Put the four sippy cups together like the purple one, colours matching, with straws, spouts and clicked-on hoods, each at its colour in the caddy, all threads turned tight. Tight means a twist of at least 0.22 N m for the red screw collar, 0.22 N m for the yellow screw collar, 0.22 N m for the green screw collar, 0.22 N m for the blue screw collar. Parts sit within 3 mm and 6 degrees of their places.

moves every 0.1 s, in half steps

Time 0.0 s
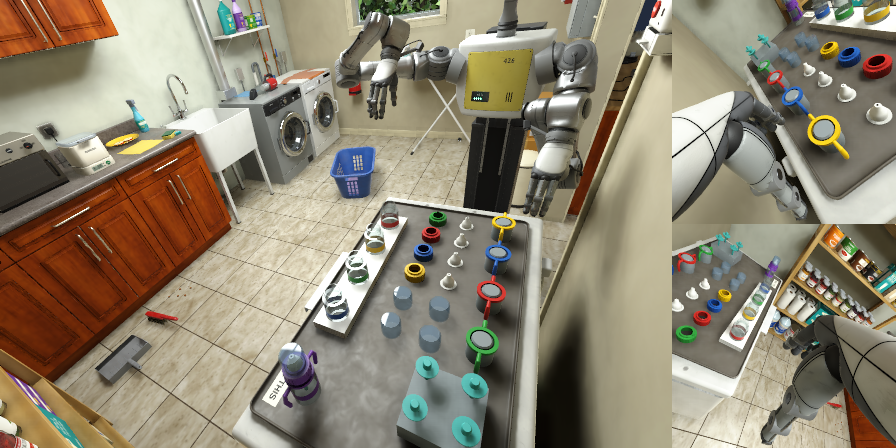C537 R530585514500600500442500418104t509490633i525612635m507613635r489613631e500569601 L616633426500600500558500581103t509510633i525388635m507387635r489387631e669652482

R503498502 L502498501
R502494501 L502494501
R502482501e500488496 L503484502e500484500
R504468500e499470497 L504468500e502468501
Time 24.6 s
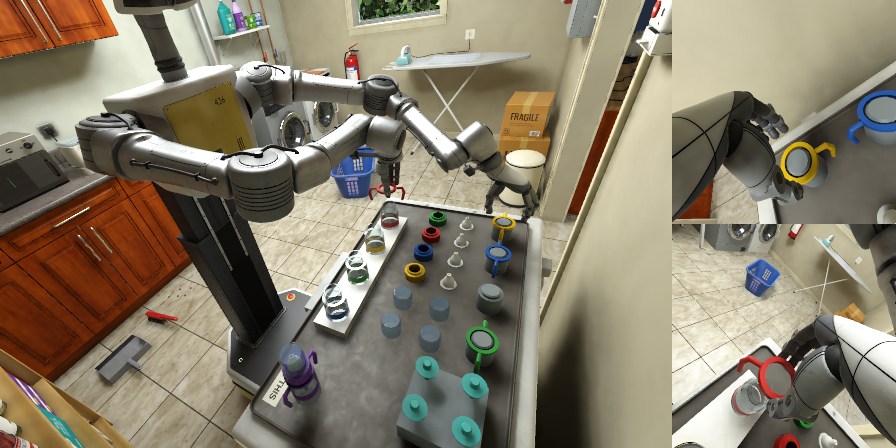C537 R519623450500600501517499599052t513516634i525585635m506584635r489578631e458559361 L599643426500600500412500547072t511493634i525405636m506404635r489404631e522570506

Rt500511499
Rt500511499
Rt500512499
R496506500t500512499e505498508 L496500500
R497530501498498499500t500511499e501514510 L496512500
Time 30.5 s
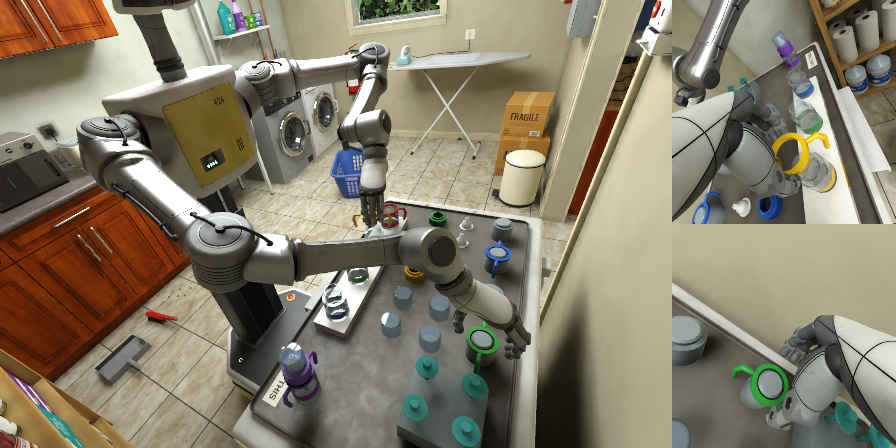C537 R551645336500600500588500453073t511506634i525595635m506595635r489596631e440577341 L505627422500600500518500598052t513483634i525414635m506415636r489420631e520553531

R497528501t500501500i500499500m500499500 L499558502498502499500t499489499
R497520501t501505500i500495500m500496500r500496500 L497550501498500499500t499489499
R496512502t501508500i500492500m500493500r500493500 L496538500t499490499i500506499
R496504500t502510500i500490500m500490500r500490500 L496530500t500495500i500503500m500502500
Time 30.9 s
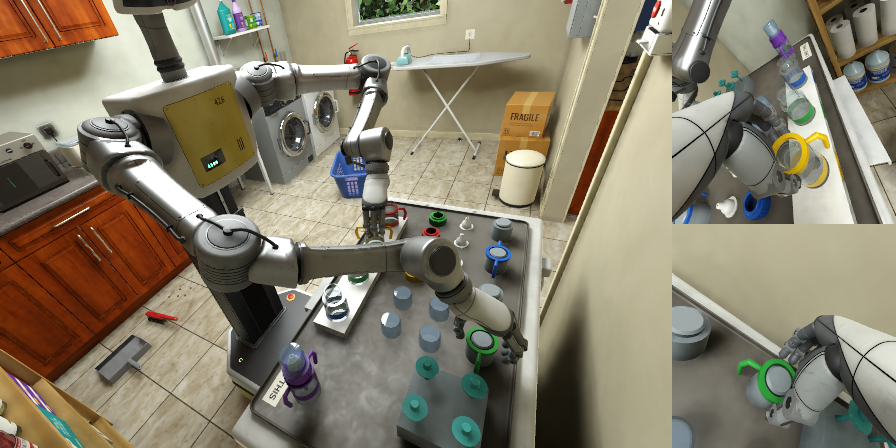C537 R551650336499600500588501453064t512511634i525590635m506591635r489592631e441580343 L505638422500600499519501598052t513483634i525414635m506415636r489420631e519561531

Rt501505500i500495500m500495500r500490500 L498528499t500500499i500499500m500499500
Rt501503500i500495500m500495500r500495500 L497520501t500501500r500499500
Rt500501500i499499500m500499500r500495500 L496508500i500499500m500499500
Rt500505500i499497500m500499500 Lt500501500i500499500m500499500r500498500
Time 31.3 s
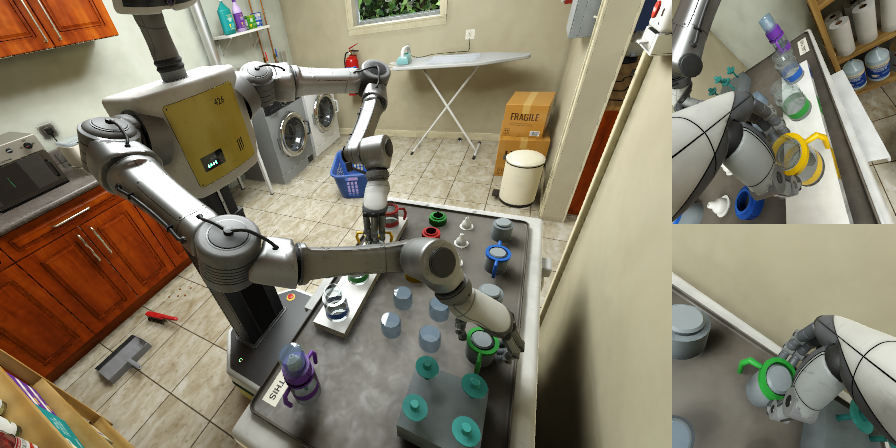C537 R551650336499600500588501453055t513515634i525585635m506585635r489584631e441580343 L505643422501600499519501598055t513485634i525413635m506414636r489420631e519564530

Rt501511499i499495499m500498499 Lt500501500i500498500m500498500r500497500
R496480500t501512499 Lt499505500i500495500m500495500r500493500
R496456500t501512498i500492499m500496499 Lt499508500i500492500m500492500r500487500
R492428505t500511499r500498500 Lt499509500i500492500m500491500r500486500
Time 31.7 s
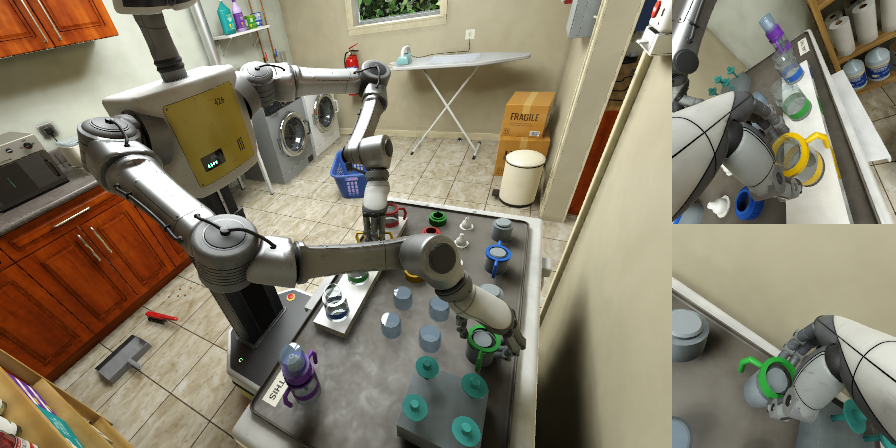C537 R551647336499600500588500453053t513517634i525586635m506585635r489581631e440578342 L505643422501600499519501598065t512490634i525407636m506408636r489411631e519565530

R485410512t500511499m500495500e493454470
R465418530500488500500t500511499e476456455 L497480501
R442446551500472500500t500511499e458472446 L498456499
R426468567502456501500t500511499m500496499e448482444 L520442491500492500500
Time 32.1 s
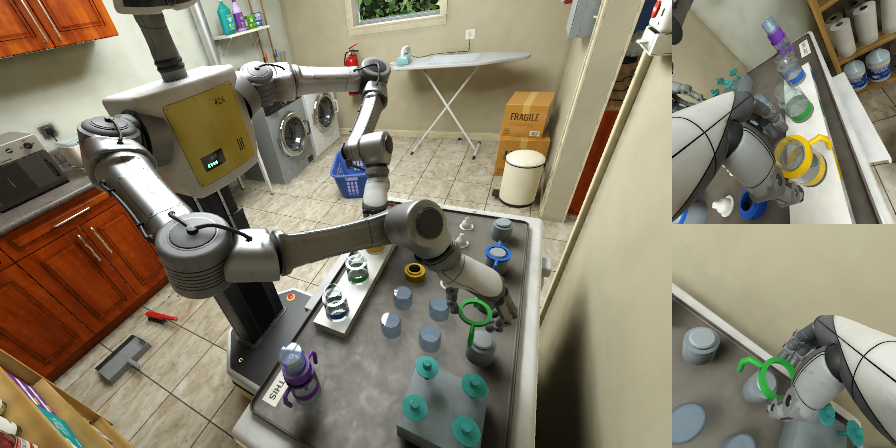C537 R547632340500600499591500458052t513516634i525585635m506584636r489579631e434570331 L505640422501600499519501598076t511495634i525403635m506403636r489402631e519562531

R421480571502442501500t500512499e447482448 L552446481500480500500
R420484573502434501500t500512499 L579468471500468500500
R421486574502432504500t500512498 L594492466500458500500t500498500m500501500r500501500
R421486574502432504500t500512498 L600510468500452500500t500497500i499501500r500502500e506528464
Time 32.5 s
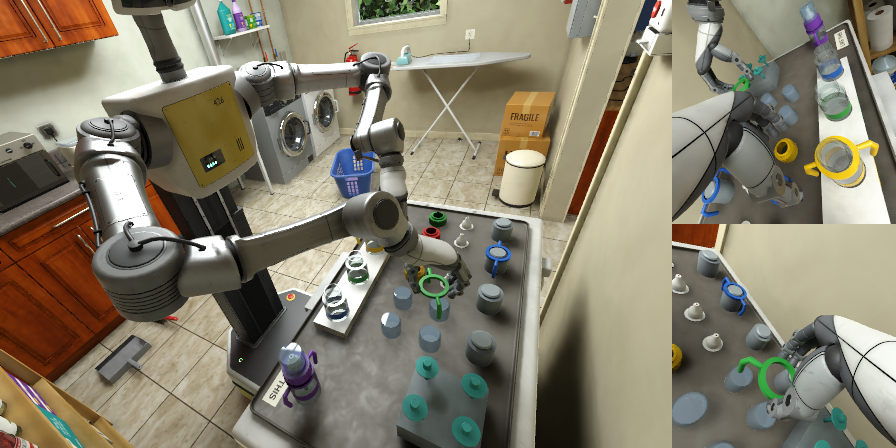C537 R529627357500600499600500504052t513516634i525585635m506584635r489579631e422566321 L520632417500600499497501600076t511495634i525403635m506403636r489402631e520559528

R421484574503430502500t500512498 L601514466500452500500t500493500i499503500m500502499
R419482574503430502500t500512499 L600516468501452498500t500499500i500502500m500502500
R420482575502432501500t500511499 L598518467499452497500m500501500
R420486575502432501500t500511499 L598520467499450497500
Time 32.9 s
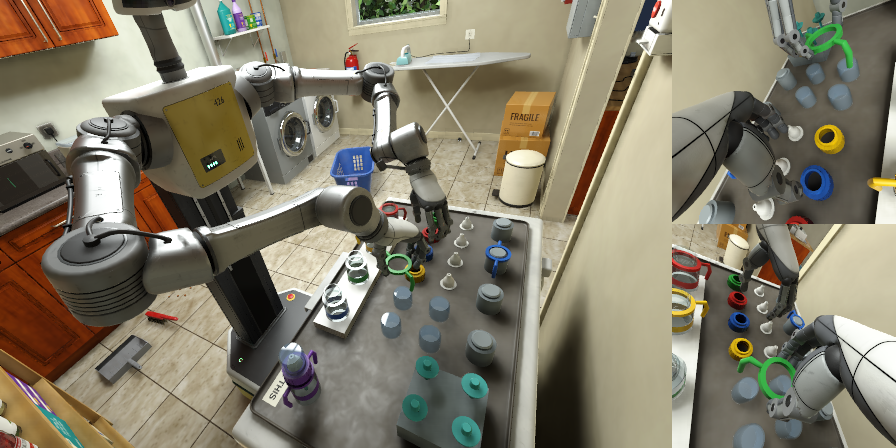C537 R513624372501600499586500551052t513516634i525585635m506584635r489579631e416559316 L541635410500600500464500593071t512492634i525405635m506405635r489404631e521566520

R420490575502432504500t500512499e506462499 L598520467499450497500
R420492575502432504500t500512499 L599520465499450497500
R421496574502432501500t500512499 L600520468499452497500e499530419
R432498564502440501500t500512498 L600520468499452497500e497526411
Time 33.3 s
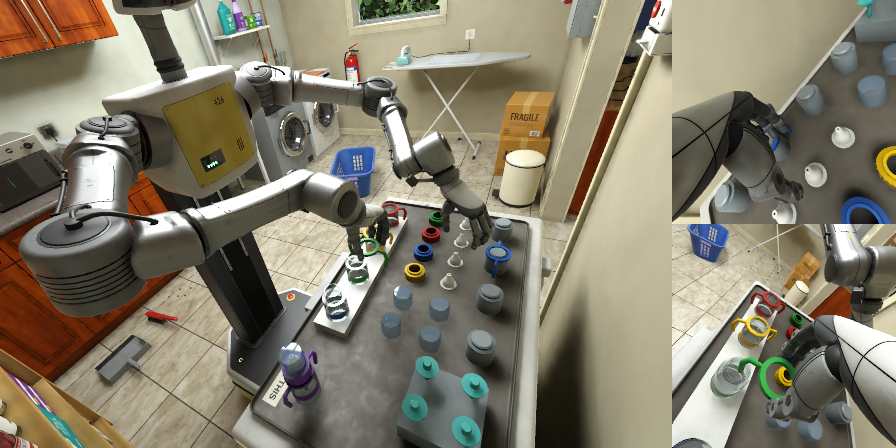C537 R497623388501600499552500586052t513516634i525585635m506584635r489579631e416553315 L563640402499600500433500575072t511493634i525405635m506405635r489404631e521573506

R448498550501450503500t500512498 L598518467499452497500e492526399
R467498531501468503500t500512498 L585518470501456498500e486524402
R486498515t500511499 L564512476501464498500e484518412
Rt500511499 L536506487499478497500e489512442
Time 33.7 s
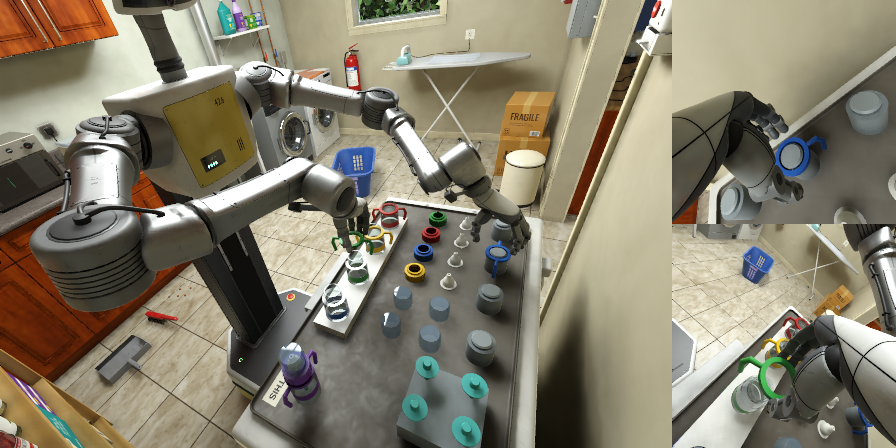C537 R490623394500600499529500596052t513516634i525585635m506584635r489579631e418553317 L581643396498600500414499551072t511493634i525405635m506405635r489404631e519576488

R498498503502500501500t500512499 L512502496500490496500
Rt500512499
Rt500512499
R497498501t500512499
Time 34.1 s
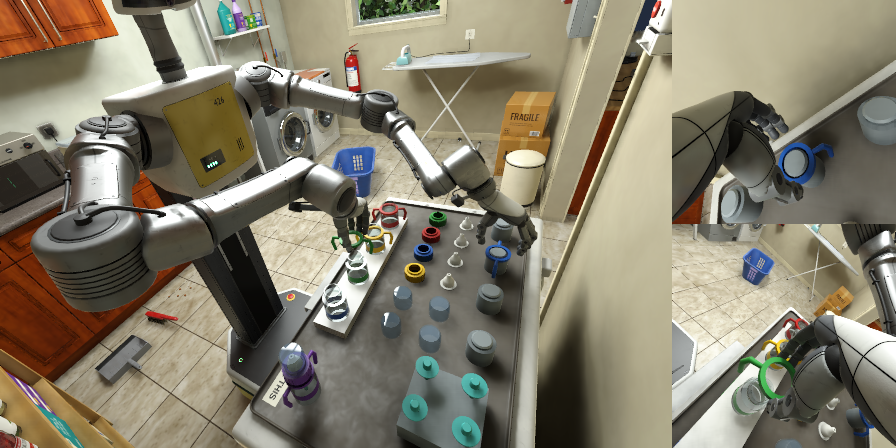C537 R490623395500600500529500596052t513516634i525585635m506584635r489579631e418553317 L583643395500600500412500547072t511493634i525405635m506405635r489404631e518577486

Rt500512498
Rt500512498 L498500503
Rt500512498
Rt500512499 L499498506
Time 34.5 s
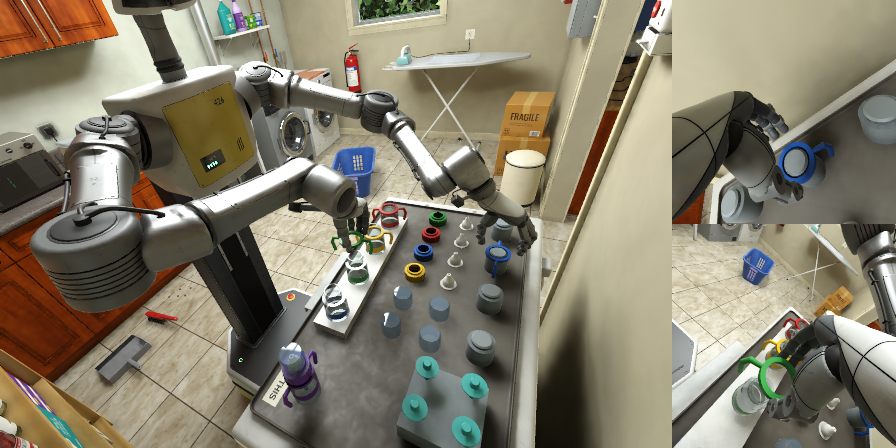C537 R490623395500600500529500596052t513516634i525585635m506584635r489579631e418553317 L583644395500600500412500547072t511493634i525405635m506405635r489404631e518577486

Rt500511499 L498498503
Rt500512499
Rt500512499
R499506502500498500500t500512499 L497500501
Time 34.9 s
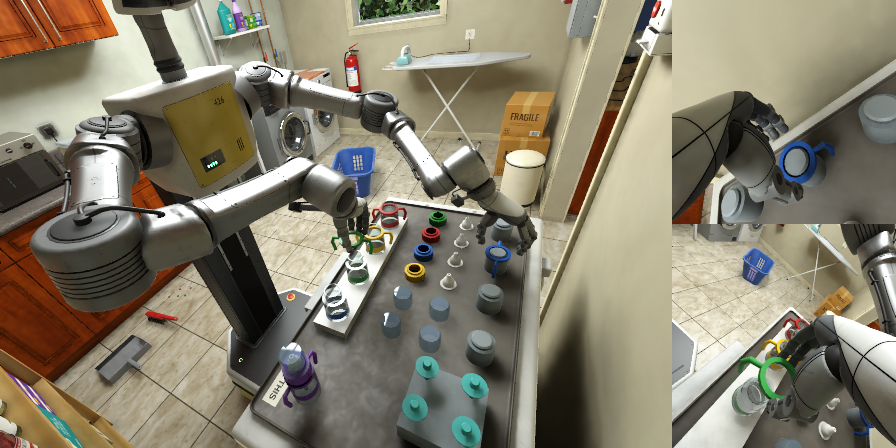C537 R490623395500600500529500596052t513516634i525585635m506584635r489579631e418553317 L583644396500600500412500547072t511493634i525405635m506405635r489404631e518577486

R502530504500496500500t500512498 L497510501
R502554504499496502500t500512498 L498522503499500502500
R501560503t500512498 L498526503
R499554502t500512499 L497522501t500498500i500502500m500502500r500502500
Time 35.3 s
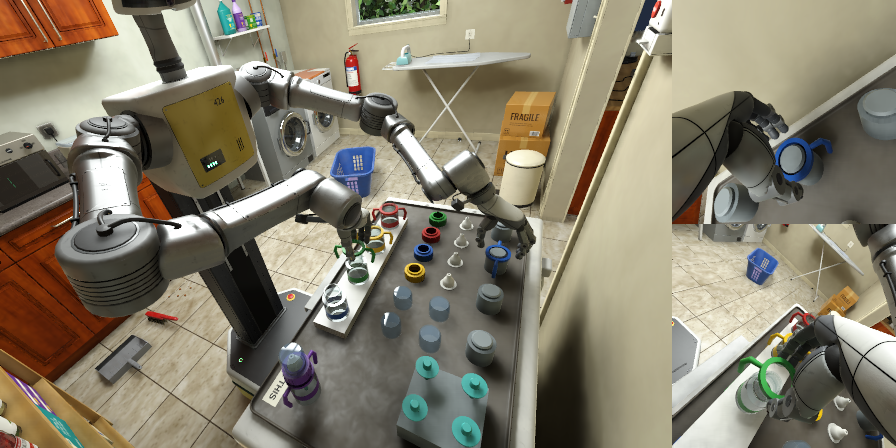C537 R491631395499600500527500596052t513516634i525585635m506584635r489579631e420559318 L583647396499600500412500547072t511493634i525405635m506405635r489404631e517579485

R497540501t500511499 L497514501t501494500i500506500m500506500r500506500
R496530502t500508500i499495500m500498500 L497506501t501491500i500509500m500509500r500509500
R497528501t500502500i500499500m500499500 L496500502t502490500i500510500m500510500r500510500
R497528501t500500499i500501500m500501500 Lt500497500i500501500m500501500r500506500
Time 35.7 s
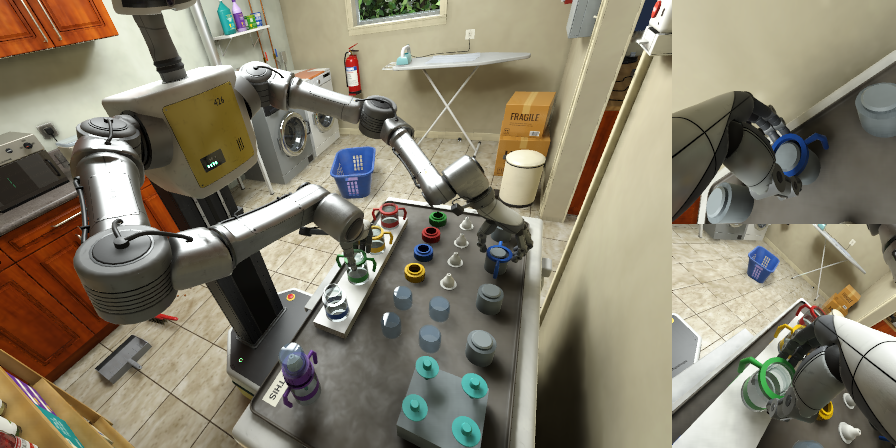C537 R491640395499600500527500596053t513515634i525585635m506585636r489579631e420564319 L583650396499600500412500547055t513485634i525414636m506414635r489413631e517580484

Rt500500499r500501500e506508506 Lt500494500i500503500m500501500r500504500
Rt500499500i500501500m500501500r500502500 Lt500489499i499505499m500501499
R499498502i500501500m500501500 Lt500490499m500503499
Rt499497500i500504500m500504500r500504500 L497490501t500489498i499508499m500505499r500502500
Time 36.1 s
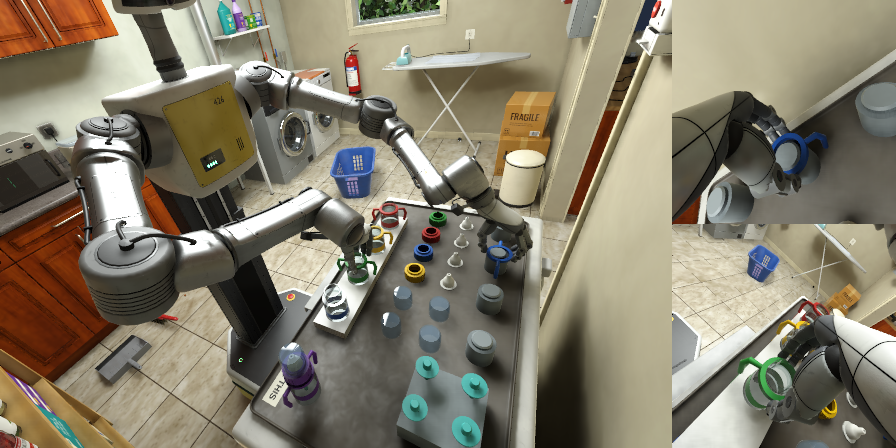C537 R491642395499600500527500596057t513514634i525587635m506586636r489580631e420565320 L583650396499600500412500547053t513483634i525414635m506413635r489417631e517580484

Rt499494500i500507500m500508500r500510500 L497468501t500489499r500503500
Rt499491500i500509500m500510500r500516500 L494440501t500489499
Rr500513500 L487414499t500489499e518456513
R496490502 L468410494500504500500t500489499e518452516
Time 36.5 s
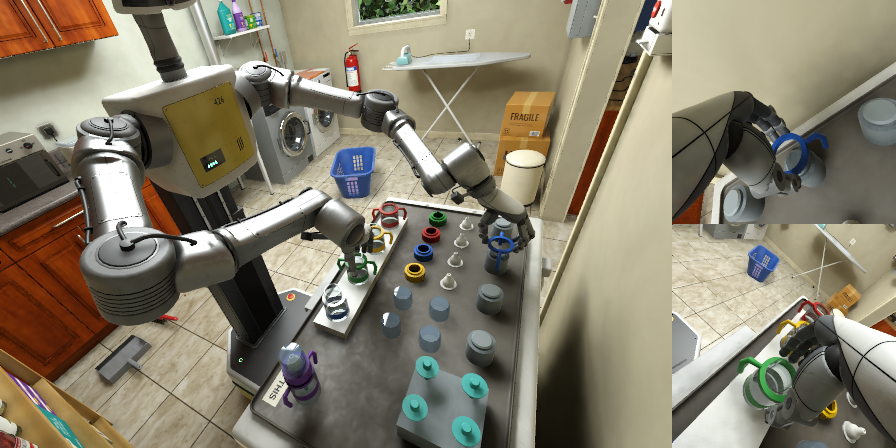C537 R491642395499600500527500596074t511506634i525596635m506596636r489596632e420565320 L582640396500600499412500547052t513483634i525414635m506414635r489420631e519575488

R497468501t500499500 L434434485500514500500t500489499
R499446490500504500500 L407462475500524500500t500489499
R502436463500516500500 L395480472502534501500t500489499
R504440437500532500500e460454470 L392486473502542501500t500489499
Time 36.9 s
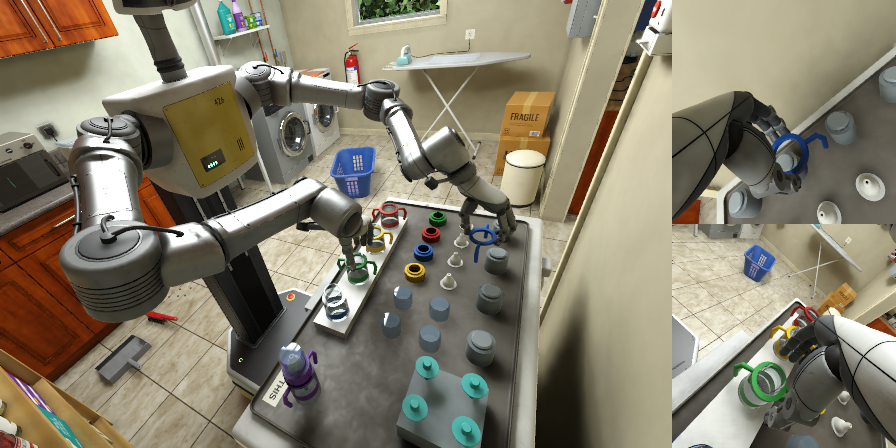C537 R491633392499600500532500595076t511505634i525597635m506597636r489598632e418559317 L566630391501600500420501560052t513483634i525414635m506414635r489420631e521571493

R507456413500546500500i499500500 L390488472501546503500t500489499
R507472401500554500500t501503500i499497500m500498500r500498500 L390488472501546503500t500489499e502488504
R508480397498560499500t501507500i500493500m500494500r500495500 L393488471499546502500t500489498e503484499
R508482397498560499500t502509500i500491500m500491500r500491500 L392488473499546502500t500488498
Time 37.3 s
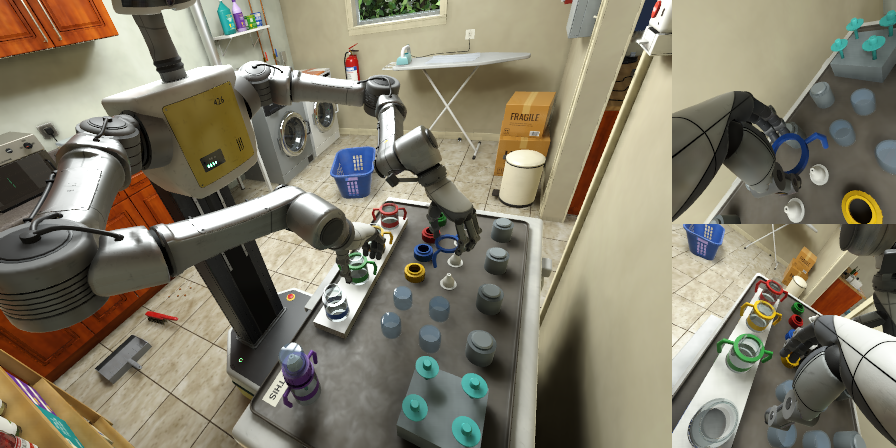C537 R493626372499600500565501576070t512508634i525593635m506594636r489595632e404552310 L544627385500600500443501582052t513483634i525414635m506414635r489420631e522568496

R507484398498558499500t501505500i500495500m500495500r500495500 L392488473499546502500t500489498
R508482399498558499500t501505500i500495500m500495500r500495500 L392486473500546500500t500489499
R508482399498558499500t500499500i500499500m500499500r500496500 L392488473502546501500t499489499
R509480398498560499500t500504500i500497500m500498499 L390488472501546503500t499489499
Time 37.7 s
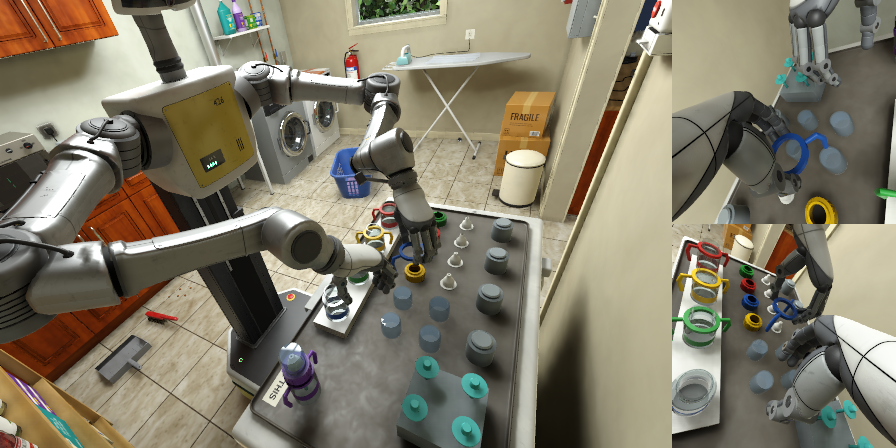C537 R495622350499600501591501542057t513514634i525586635m506587636r489588632e393551307 L522625380501600500473500596052t513483634i525414635m506414635r489420631e522566493

R509482398498560499500t500501500i500499500m500498499 L393486471499546502500t499489499m500503500
R509480398498560499500t500502500i500499500m500499500 L392488473499546502500t499488499
R508482399498558499500t500506500i500496500m500498500 L392492473499544502500t499489499e496482450
R508480399498558499500t500500501i500499500m500501500 L392494473499544502500t499489498
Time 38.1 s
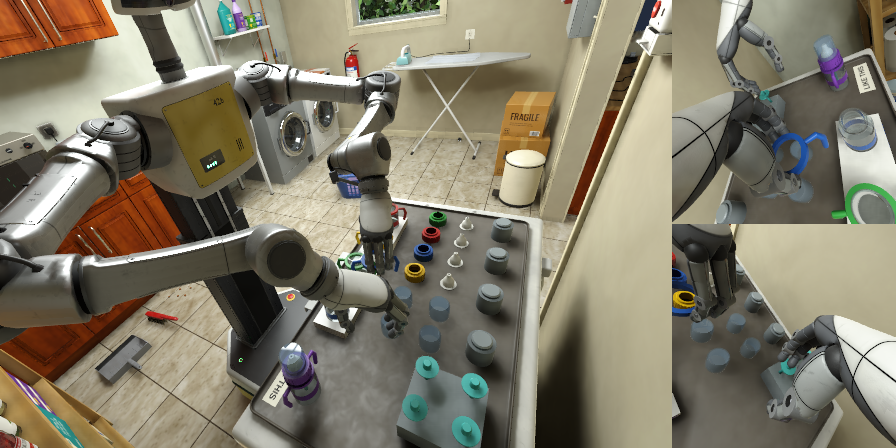C537 R497618328500600501600500500052t513517634i525585635m506586635r489586632e386552305 L499623374500600499505501600052t513483634i525414635m506414635r489420631e522563485

R508482399497558501500t500499500i500501500m500499500 L394496474500544500500t499489498
R510482405497556501500t500498500i500502500 L399498477502544501500t499489498
R509486425496548500500 L419498483502536501500t499489498
R506488449497536498500e520502503 L444498488499526502500t499489498
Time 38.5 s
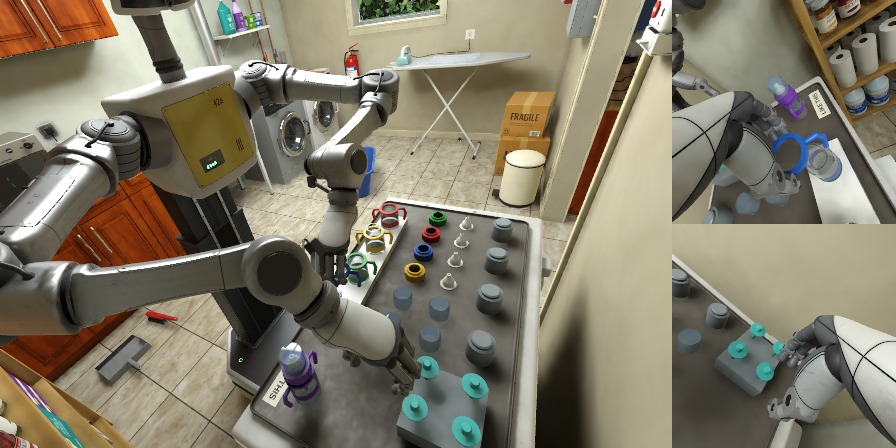C537 R498615307500600501592501462053t513516634i525585635m506585635r489586632e386553305 L479623368500600500535499594052t513483634i525414635m506414635r489420631e519560474

R504492479498518499500 L472496496499514502500t499489498
Lt499489499i500507500
R500498504 Lt499489499
Lt499489499
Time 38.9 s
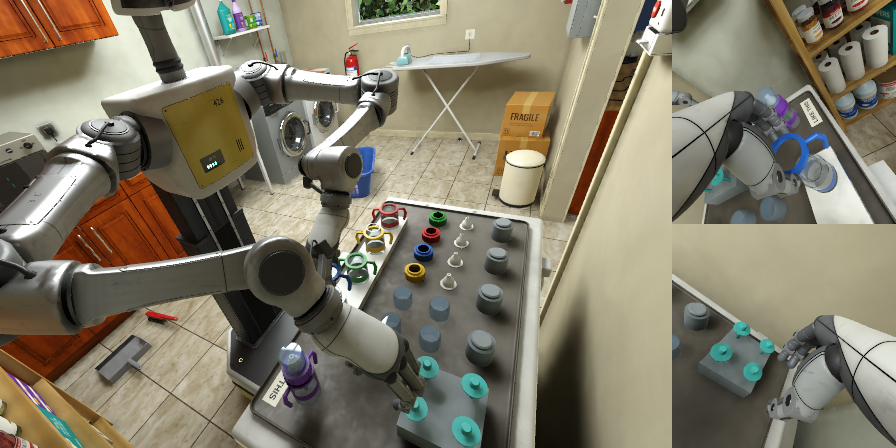C537 R499614304500600500589500454053t513516634i525585635m506585635r489586632e387552306 L476622368500600500541500591052t513483634i525414636m506414635r489420631e519560472

Lt499489498m500504499
Lt499489498
R500498504 Lt498489498
Lt498489499
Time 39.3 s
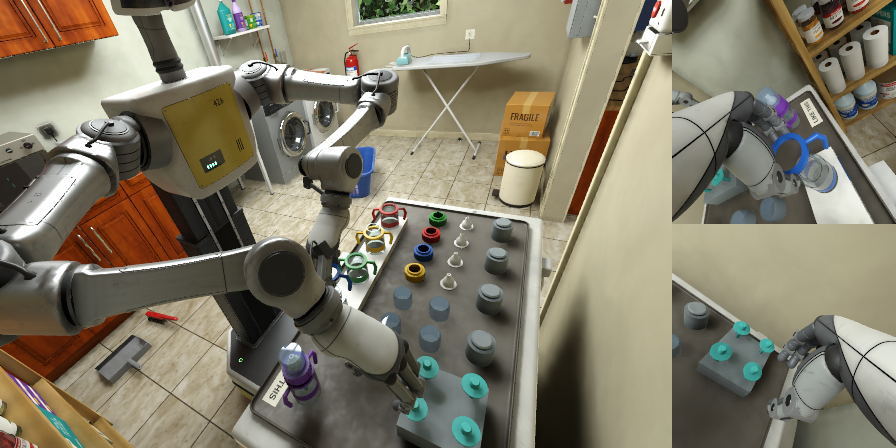C537 R499615304500600500589500454053t513516634i525585635m506585635r489586632e387552306 L476622367500600500541500591052t513483634i525414636m506414635r489420631e519560472

Lt498489499
R500498504 Lt498489499
Lt498489499i499507499
Lt498490499i499506499m500503500
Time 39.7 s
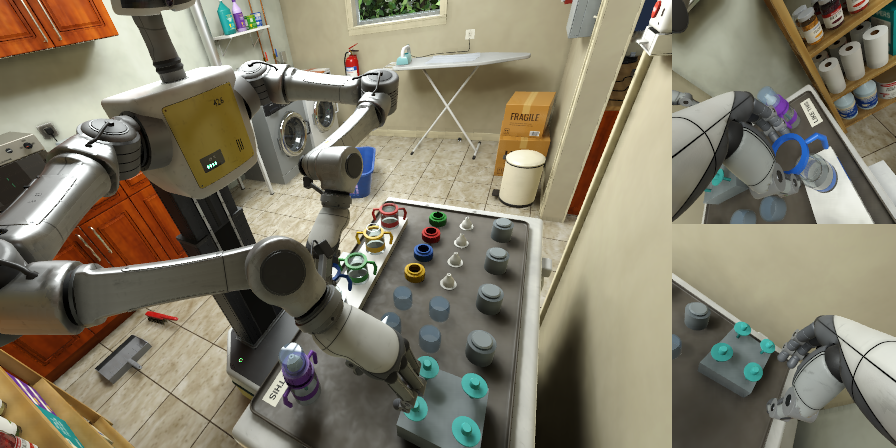C537 R499615304500600500589500455053t513516634i525585635m506585635r489586632e387552306 L476622368500600500541500591052t513483634i525414636m506414635r489420631e519560472

R510506511 L501518503499502502500t498491499i499505499
R524520522 L500544504498504503500t498492499m500502500
R543536536 L500560504t498493499
R558548548 L502560504t498493499
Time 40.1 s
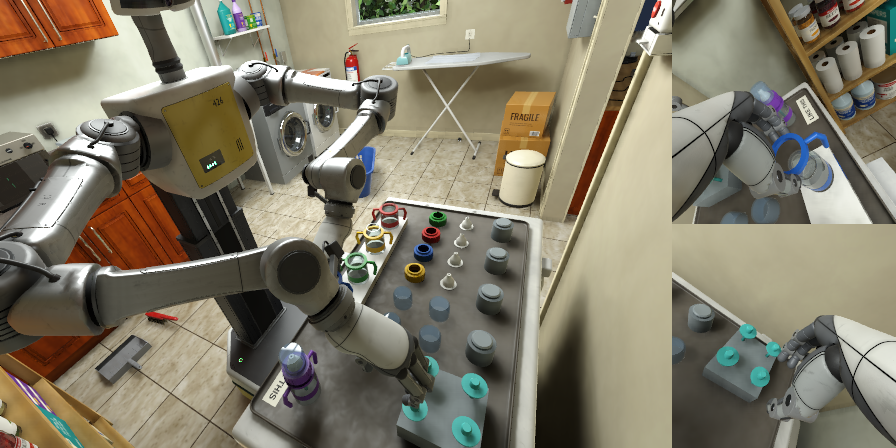C537 R503618307500600500589500455053t513516634i525585635m506585635r489586632e393556307 L476628368498600500542501591053t513483634i525414635m506414636r489420631e518565472

R564556552 L499550502t498493499i500504500
R563556553 L498538503500500500500t498494499
R553546547 L498530503t499497500i500502500m500501500
R539534536498500499500e551524527 L498528503t500501500i499500500m500499500
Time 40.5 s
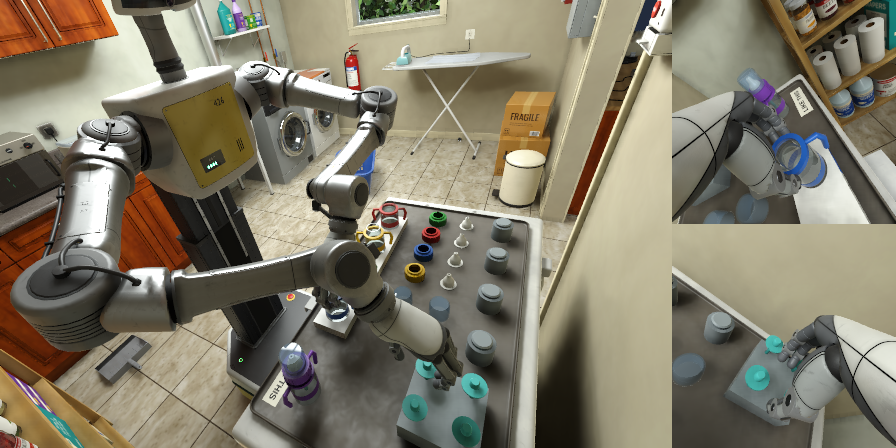C537 R516630317499600501589501455053t513516634i525585635m506585635r489586632e407566313 L476639368498600500542501591053t513484634i525414635m506414636r489420631e516571472

R522518521e533514518 L498520503i500499500r500499500
R508504510 L498508503m500499500
Lt500501500i500499500m500499500r500498500
Lt500502500i500498500m500498500r500497500
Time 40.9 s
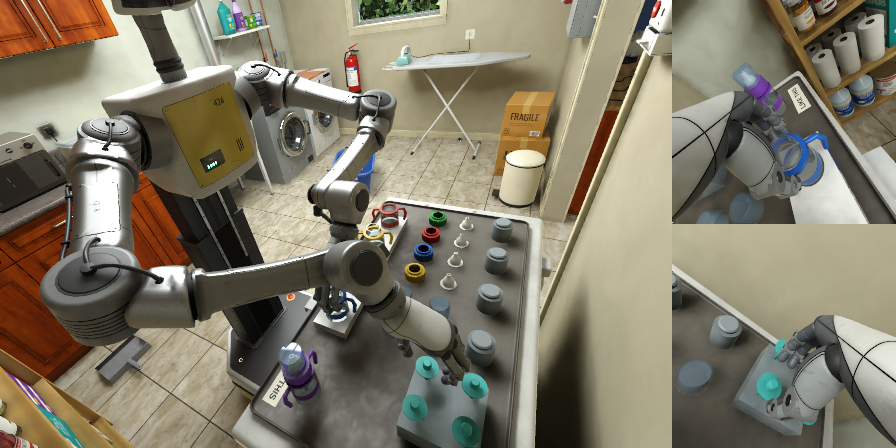C537 R520634320500600500589500454053t513516634i525585635m506585635r489586632e410568315 L476642368498600500542501591056t513485634i525413635m506413636r489419631e516573472

Lt499506500i500495500m500494500r500493500
Lt499508500i500492500m500492500r500487500
Lt499508500i500492500m500492500r500487500
hold
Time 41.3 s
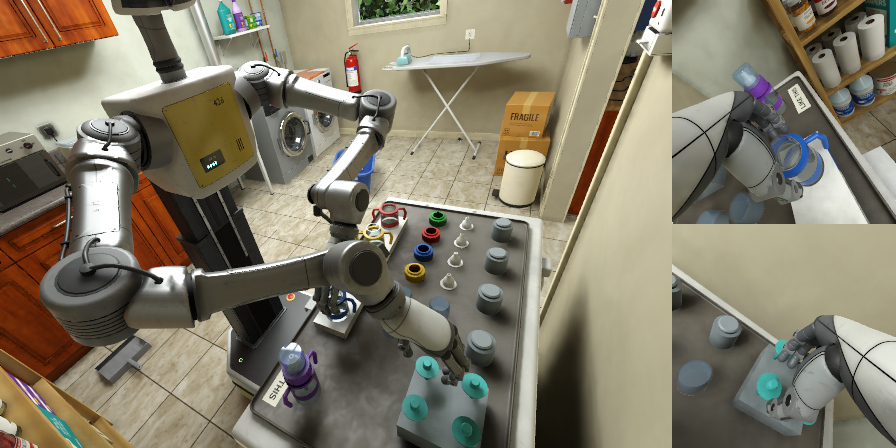C537 R520633320500600500589500454053t513516634i525585635m506585635r489586632e410568315 L476642368498600500542501591072t511493634i525405636m506405636r489406632e516573472

L498482503
L498458503
L519444507500492500500
L550446514500480500500e516466527
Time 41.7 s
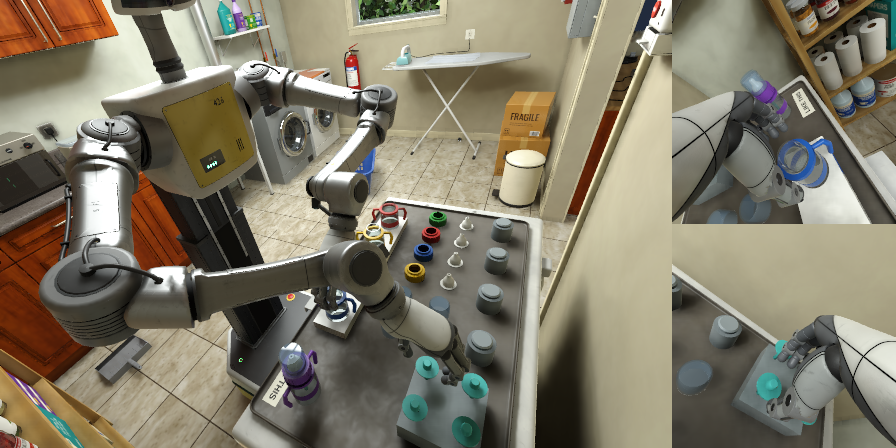C537 R520633320500600500589500454053t513516634i525585635m506585635r489586632e410568315 L477635368498600500540501592076t511495634i525403636m506403636r489403631e517569473

L577466524500466500500e517480541
L592490526500456500500e512504550
L598506528500452500500t501496500i500504500m500504500r500504500
L598508528501450498500t501493500i500507500m500508500r500507500
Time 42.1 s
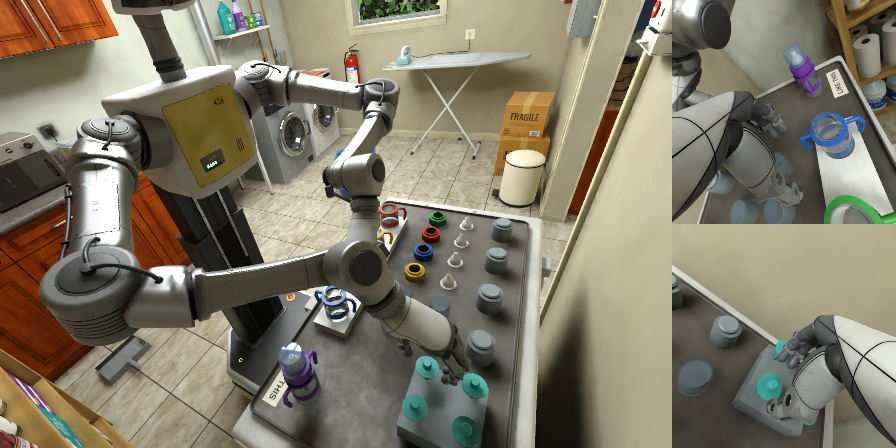C537 R520633320500600500589500454053t513516634i525585635m506585635r489586632e410567315 L496632372498600499512501599075t511495634i525404636m506403636r489404631e520569483

L596514527501450498500t502490500i500510500m500510500r500510500
L595524526501452498500t502489500i500510500m500510500r500511500
L595530526501452498500t500499500i500501500m500501500r500505500
L592534526501450498500t500495500i499503500m500502499r500505500
